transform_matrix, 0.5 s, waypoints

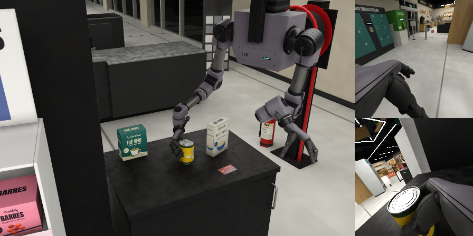R 365 -196 64, 11 86 -49, 99 -8 8, 70, tips 19 -7 124, 23 79 129, 5 78 130, -13 77 127, -32 66 111. L 327 372 250, 45 20 -87, 42 -91 1, 96, tips 15 12 123, 26 -105 124, 5 -106 125, -16 -106 122, -40 -102 103. Base. Camera 1439 814 940, -64 -64 -42, -70 71 -1
right matrix: -0.028 0.994 0.109 0.365 0.500 -0.080 0.862 -0.196 0.865 0.078 -0.495 0.064; gripper: 0.070; thumb: 0.019 -0.007 0.124; index: 0.023 0.079 0.129; middle: 0.005 0.078 0.130; ring: -0.013 0.077 0.127; little: -0.032 0.066 0.111
left matrix: 0.787 0.422 0.450 0.327 0.369 -0.907 0.204 0.372 0.494 0.006 -0.869 0.250; gripper: 0.096; thumb: 0.015 0.012 0.123; index: 0.026 -0.105 0.124; middle: 0.005 -0.106 0.125; ring: -0.016 -0.106 0.122; little: -0.040 -0.102 0.103
base: 0.000 0.000 0.000

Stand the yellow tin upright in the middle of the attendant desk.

right matrix: -0.026 0.994 0.107 0.364 0.499 -0.080 0.863 -0.204 0.866 0.076 -0.493 0.072; gripper: 0.089; thumb: 0.016 -0.013 0.123; index: 0.024 0.088 0.126; middle: 0.005 0.097 0.126; ring: -0.015 0.087 0.122; little: -0.036 0.085 0.109
